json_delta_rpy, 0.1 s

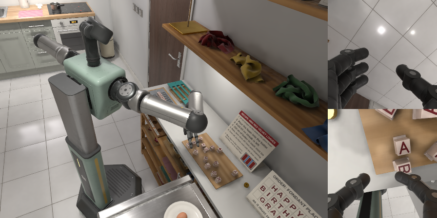R 357 -440 98, -2 -4 -100, -50 -87 4, 36, tips 0 -27 145, 23 102 129, 0 26 147, -23 103 129. L 250 699 -5, -1 0 -100, -19 98 0, 40, tips 0 29 145, 23 -28 147, 0 -28 147, -23 -28 147. Base. Camera -474 -857 1104, 60 45 -66, 64 -76 6

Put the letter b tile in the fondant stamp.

{"right": {"position": {"x": -4.6, "y": -8.5, "z": -3.3}, "rotation": {"roll": -0.1, "pitch": 0.1, "yaw": 1.8}}, "left": {"position": {"x": -0.1, "y": -0.3, "z": 0.3}}}
